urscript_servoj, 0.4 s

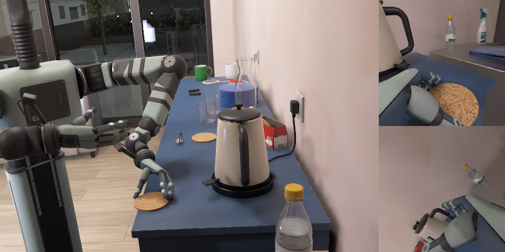R joints 118 37 37 90 -40 -15 39, 582 -37 1149, -20 97 15, 94 23 -24, 81, tips 13 -10 103, 18 89 104, 3 90 105, -11 90 102. L joints 101 38 36 121 -18 58 -19, 522 89 877, 41 -62 -67, -89 -43 -14, 81, tips 11 10 103, 18 -88 105, 3 -90 106, -11 -91 102. Torso joints 711. Camera 1321 -442 1390, -72 62 -32, 67 74 -8
servoj([2.0551, 0.6398, 0.6516, 1.5675, -0.6985, -0.2673, 0.6782]) # right
rq_move(0) # right
set_thumb([0.013, -0.010, 0.103]) # right
set_index([0.018, 0.089, 0.104]) # right
set_middle([0.003, 0.090, 0.105]) # right
set_ring([-0.011, 0.090, 0.102]) # right
servoj([1.7653, 0.6567, 0.6337, 2.1186, -0.3154, 1.0079, -0.3339]) # left
rq_move(0) # left
set_thumb([0.011, 0.010, 0.103]) # left
set_index([0.018, -0.088, 0.105]) # left
set_middle([0.003, -0.090, 0.106]) # left
set_ring([-0.011, -0.091, 0.102]) # left
set_torso([0.711])

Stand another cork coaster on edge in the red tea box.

servoj([1.7218, 0.5803, 0.7481, 2.0807, -0.1391, 1.0736, -0.2026]) # left
set_thumb([0.010, 0.007, 0.104]) # left
set_index([0.018, -0.089, 0.105]) # left
set_ring([-0.010, -0.087, 0.104]) # left
